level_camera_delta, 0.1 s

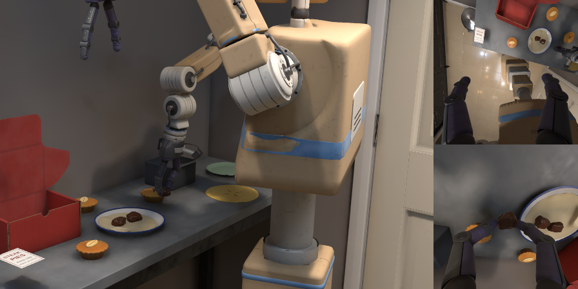R -120 609 1808, -16 99 6, -43 -1 -90, 29, tips 0 -23 145, 0 23 146. L -233 188 1449, -1 100 0, 30 0 95, 126, tips 0 75 146, 0 -74 147. Base. Camera 681, 1 26 97, 100 -3 0

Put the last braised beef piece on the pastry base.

R473500451499502499485t500501500i500498499 B500500500
